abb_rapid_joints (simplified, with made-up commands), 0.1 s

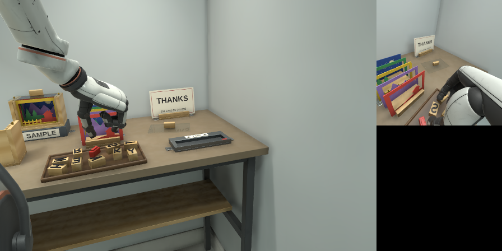R joints -14 10 119 -68 37 113, 663 65 886, 30 22 -93, 58 -82 0, 26, tips 21 33 177, 21 100 178, 9 62 106, -14 57 94, -30 56 85. Torso joints 414. Camera -68 -178 1125, 95 -1 -31, -2 -100 -4
MoveAbsJ [-13.8,9.8,118.7,-68.4,36.8,113.0], v10, fine, tool0;
g_MoveTo 26.3;
Set_thumb [21.1,33.2,176.7];
Set_index [21.4,99.8,177.6];
Set_middle [8.9,61.7,105.6];
Set_ring [-14.1,57.3,93.8];
Set_little [-30.4,55.8,84.8];
Set_torso [414.1];

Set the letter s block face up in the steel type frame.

MoveAbsJ [-13.4,10.9,118.3,-69.1,36.1,113.9], v50, fine, tool0;
Set_thumb [21.2,33.6,176.2];
Set_index [21.0,100.0,177.6];
Set_middle [8.7,61.7,105.1];
Set_ring [-14.2,57.4,93.8];
Set_little [-30.0,55.9,84.9];
